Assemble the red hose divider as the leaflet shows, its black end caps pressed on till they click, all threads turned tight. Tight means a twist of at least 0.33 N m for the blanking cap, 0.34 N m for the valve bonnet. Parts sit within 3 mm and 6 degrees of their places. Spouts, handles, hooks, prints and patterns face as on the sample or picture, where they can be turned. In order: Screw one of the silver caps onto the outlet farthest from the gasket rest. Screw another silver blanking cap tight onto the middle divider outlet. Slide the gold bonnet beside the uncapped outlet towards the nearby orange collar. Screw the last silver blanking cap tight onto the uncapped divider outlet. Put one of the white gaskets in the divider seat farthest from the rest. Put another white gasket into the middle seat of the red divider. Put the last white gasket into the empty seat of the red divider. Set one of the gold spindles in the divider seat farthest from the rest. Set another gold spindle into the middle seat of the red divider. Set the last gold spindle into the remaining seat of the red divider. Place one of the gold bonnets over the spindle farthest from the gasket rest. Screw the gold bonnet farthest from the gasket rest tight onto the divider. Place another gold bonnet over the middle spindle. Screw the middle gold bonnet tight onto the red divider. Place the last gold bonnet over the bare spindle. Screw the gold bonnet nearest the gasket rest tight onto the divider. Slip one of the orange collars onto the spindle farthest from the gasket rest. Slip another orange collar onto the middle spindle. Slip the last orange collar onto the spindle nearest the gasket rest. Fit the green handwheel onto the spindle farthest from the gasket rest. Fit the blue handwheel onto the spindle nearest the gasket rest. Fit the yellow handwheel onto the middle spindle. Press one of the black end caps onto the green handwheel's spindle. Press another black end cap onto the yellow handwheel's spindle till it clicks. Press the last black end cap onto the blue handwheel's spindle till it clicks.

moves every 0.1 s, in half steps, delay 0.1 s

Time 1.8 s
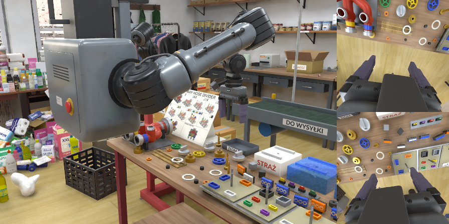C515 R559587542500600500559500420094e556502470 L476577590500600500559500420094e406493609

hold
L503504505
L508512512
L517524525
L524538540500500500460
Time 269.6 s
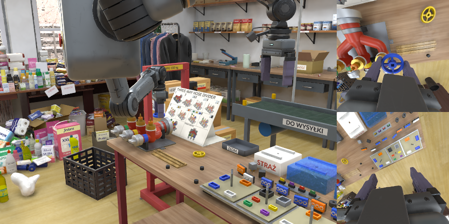C515 R581543492500600500534500406094e558457423 L483605632500600499532499405060e453571550

L462506523
L487518509
L498514501
hold
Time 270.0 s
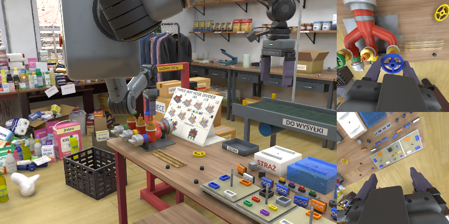C515 R581543492500600500534500406094e558457423 L474606638500600500537500407060e451571553

hold
hold
L500510500
L500522500
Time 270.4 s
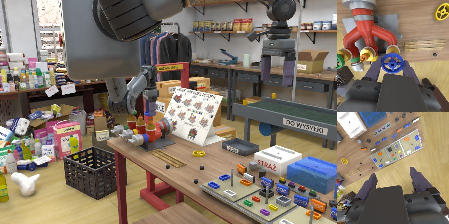C515 R581543492500600500534500406094e558457423 L473606638500600500537500407060e451571553

L502530499502500499500
L502530499
L500526500
L498520501
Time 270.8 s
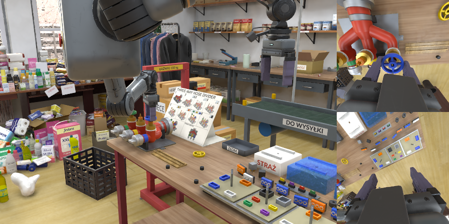C515 R581543492500600500534500406094e558457423 L474613638500600501537501407060e449571552

L500510500
hold
L500500500
hold
L500500500500500500511
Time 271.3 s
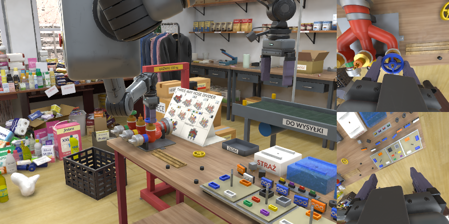C515 R581543492500600500534500406094e558457423 L474615638500600501537501407060e449572551

hold
hold
hold
L500498500
L500488500
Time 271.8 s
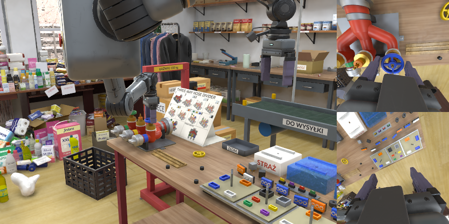C515 R581543492500600500534500406094e558457423 L474615638500600501537501407071e449572551

L502474499
L510454497500502500500
L522442491500506500504
L554472478500514500500
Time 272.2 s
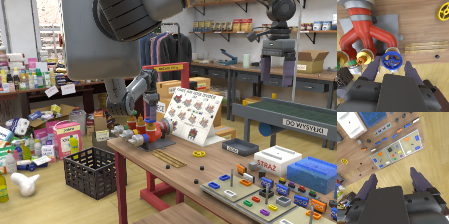C515 R581543492500600500534500406094e558457423 L474609638500600501536501407071e450571552

L583514464498524501500
L592546457498530501500
L590558460500530500500
L588564461499530498500
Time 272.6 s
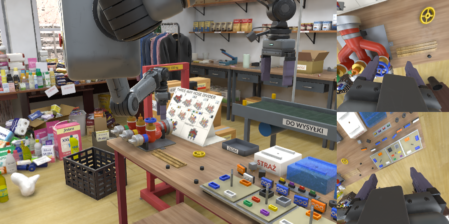C515 R582543492500600500533500406094e558457423 L490610631500600500521500402075e454571550

L588566461499530498500
L588564461500530500500
L589562463500530500500
L589564463499530498500
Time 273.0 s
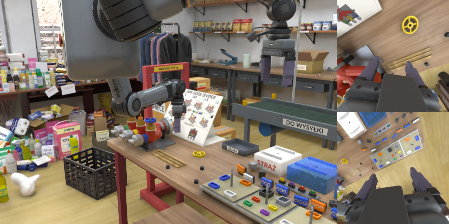C515 R581543492500600500534500406094e558457424 L510624622499600500497500400075e457571550

L584562463501528497500
L574556468501520497500
L561550474499512498500
L539536485
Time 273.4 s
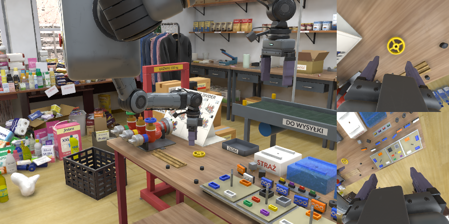C515 R581543492500600500534500406094e558457424 L528638614500600500477500403075e463568554

L519524493
L505512497
hold
hold
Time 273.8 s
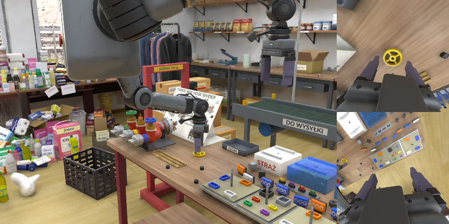C515 R581543492500600500534500406094e558457424 L534644612500600500475500403075e467566557

hold
L500510500
L500518500
L503526501
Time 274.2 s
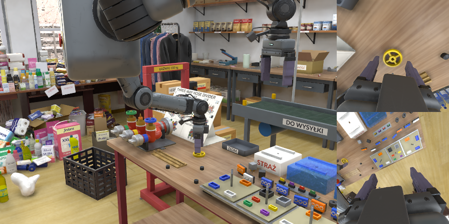C515 R581543492500600500534500406094e558457423 L534646612500600499475500403075e467565557

L503532501
L500528500
L498518501
L500510500
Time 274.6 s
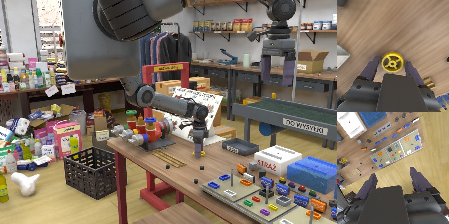C515 R581543492500600500534500406094e558457423 L534652612500600499475499403075e469564559

hold
hold
L500498500500500500460
L500500500500500500460
L500502500500500500460
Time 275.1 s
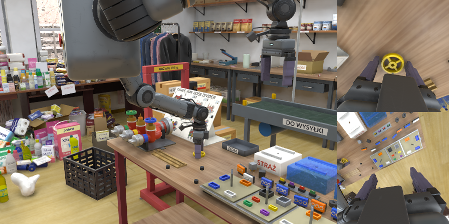C515 R581543492500600500534500406094e558457423 L534652612500600500475500403075e469564559

hold
hold
L500500500500500500460
L500500500500500500490
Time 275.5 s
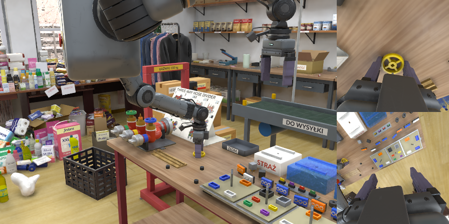C515 R581543492500600500534500406094e558457423 L534653612500600500475500403060e469563559

L500500500500500500490
L500500500500500500490
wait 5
L500486500
L500468500
L500444500
L498420501
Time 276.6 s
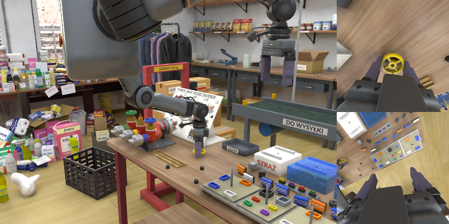C515 R581543492500600500534500406094e558457423 L534648611500600500475500403060e468564558

L488400508500498500500
L473392518
L446408535501496502500
L424428549499496503500
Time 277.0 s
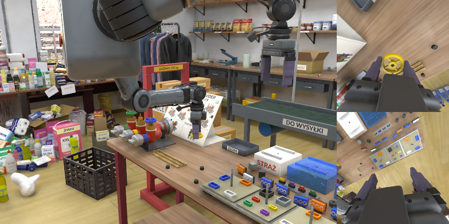C515 R582543492500600500534500406094e558457423 L530626614501600500476500403060e465568553

L407448557498496501500
L402460559500496500500
L400464560500496500500
L401464562500496500500
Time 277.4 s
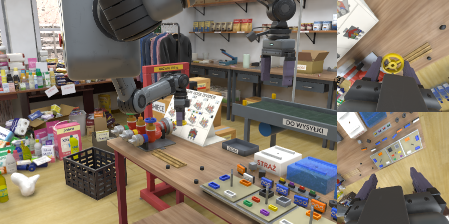C515 R581543492500600500534500406094e558457423 L509615627500600500479500402060e461569552

L402464564501496502500
L399464563501496502500
L400462560500496500500
L400462560500496500500
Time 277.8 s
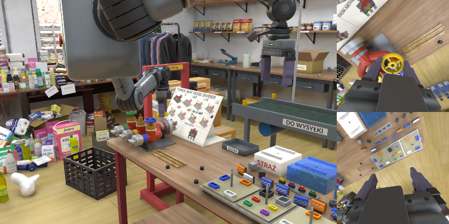C515 R581543492500600500534500406094e558457423 L487607641500600500483500402060e458568557

L401466562501496502500
L403472561501496502500
L416494552
L437518540500498500500
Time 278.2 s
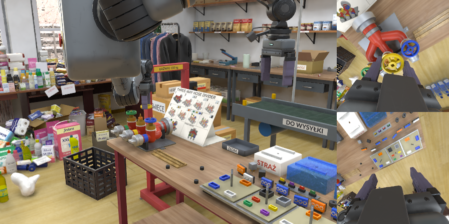C515 R581543492500600500534500406094e558457423 L465600654500600500485500401060e454564567

L465530519
L487528506
L500518500
hold
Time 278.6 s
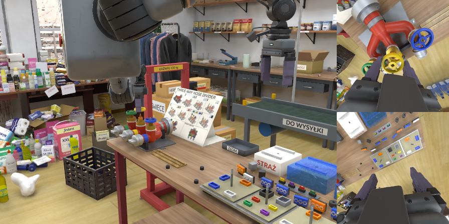C515 R581543492500600500534500406094e558457423 L458606658500600500486500401060e449563571

hold
hold
L502510499500496500500
L503522501500494500500
L503530501500496500500
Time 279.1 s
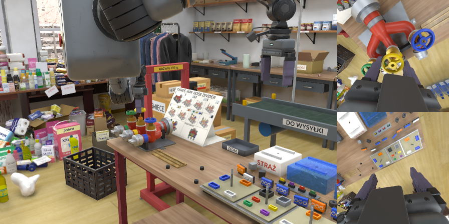C515 R581543492500600500534500406094e558457423 L459607658500600500487500401060e448563571

L500532500500498500500
L500528500
L500520500
L501510502
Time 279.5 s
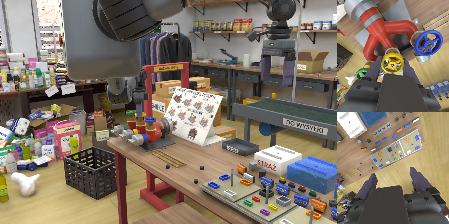C515 R581543492500600500534500406094e558457424 L459614658500600499489499401060e446564570

hold
hold
L500502500500500500511
hold
hold
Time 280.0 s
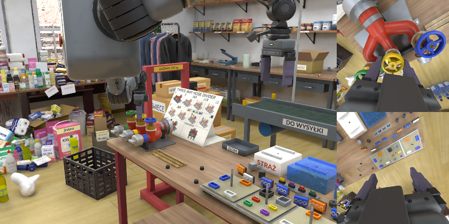C515 R581543492500600500534500406094e558457423 L459615658500600500489500401060e446564570

hold
L500496500
L500488500
L501474497
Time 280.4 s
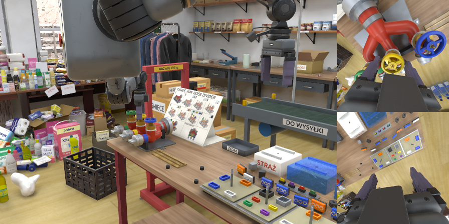C515 R581543492500600500534500406094e558457423 L459615658500600500489500401071e446564570

L505452493
L516438483
L539450456500508500500
L559474431500516500461e533524444
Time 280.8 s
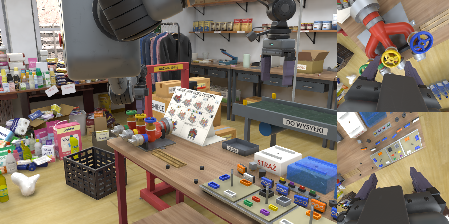C515 R581543492500600500534500406094e558457424 L460605656500600500489500401071e450564569

L570506416498522501500
L571524414498526501500
L572530416500528500500
L572532416500528500500
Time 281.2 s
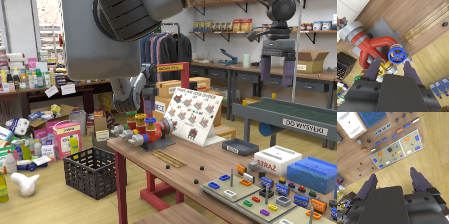C515 R581543492500600500534500406094e558457424 L475605639500600500473500404059e456569555

L571532414497528499500
L572530416499530498500
L573530417500530500500
L572532416500528500500
